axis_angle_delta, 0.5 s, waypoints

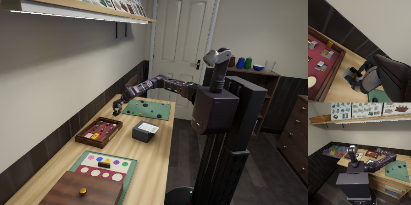R 530 -386 83, 4 -9 -99, 71 -69 9, 17, tips 13 19 104, 13 58 105, 5 37 53, -9 35 47, -18 35 43. Base. Camera 566 743 669, -24 -88 -41, -97 22 8

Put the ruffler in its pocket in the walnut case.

position: 14.6 14.2 -0.3; rotation: -0.21 -0.08 0.98 12.1; gripper: 0.1; thumb: 0.1 1.4 -0.3; index: 0.2 -1.3 -0.3; middle: 0.0 0.0 0.0; ring: 0.0 0.0 0.0; little: 0.0 0.0 0.0
base: 0.0 0.0 0.0
